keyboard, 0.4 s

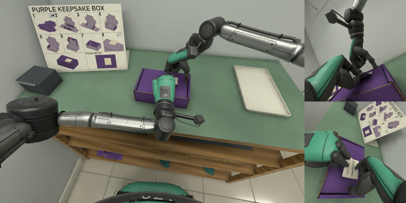R 102 379 416, 14 99 -9, -84 17 52, 38, tips 15 11 124, 15 83 125, 6 44 74, -10 40 66, -21 39 60. L 64 369 382, 10 58 81, 2 81 -58, 0, tips 16 -37 123, 17 -47 124, 6 -45 63, -10 -43 56, -22 -42 51. Base. Head 3 47. Camera 470, 0 79 61, 100 0 0

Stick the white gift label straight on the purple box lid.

R> f6
